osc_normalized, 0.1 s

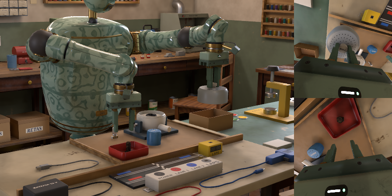R 574 -194 89, 1 -1 -100, -29 -96 0, 45. L 652 160 214, 0 0 -100, 1 -100 0, 25. Base. Camera 1870 -1165 533, -75 62 -21, 64 77 1

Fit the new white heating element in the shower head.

[-0.141, 0.061, -0.006, 0.004, -0.004, 0.091, 0.18, 0.000, 0.000, 0.000, 0.000, 0.000, 0.000, 0.99, 0.000, 0.000, 0.000]
